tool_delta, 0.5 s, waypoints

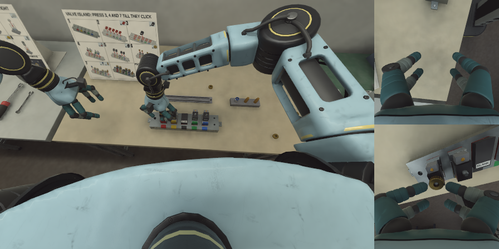R -115 477 243, -6 99 -14, 92 1 -38, 27, tips 19 -21 109, 19 22 109, -19 22 109, -19 -21 109. L -349 404 244, 22 98 2, 7 0 -100, 58, tips 19 37 131, 19 -37 131, -19 -36 131, -19 37 131. Base. Camera 570, 0 92 40, 100 0 0

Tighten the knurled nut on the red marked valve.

R516521498476499345501t500500500i500500500m500500500r500500500 L500500500500500500501t500500500i500500500m500500500r500500500 B500500500
